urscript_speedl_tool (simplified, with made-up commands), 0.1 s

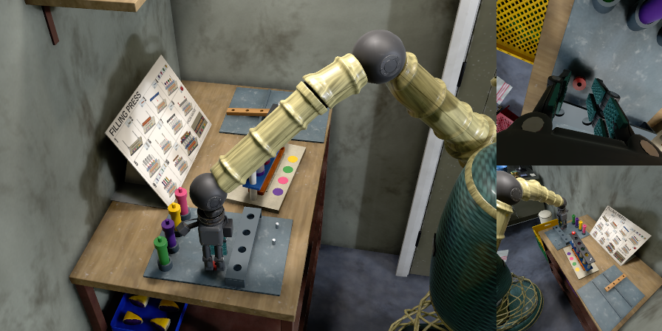R -120 1088 887, 0 100 -1, 8 1 100, 39. Camera 1140, -2 66 75, 100 3 0

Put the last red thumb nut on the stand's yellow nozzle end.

speedl(in_tool([0.003, 0.003, 0.061, 0.00, 0.00, 0.00]), a=5)
rq_move(166)
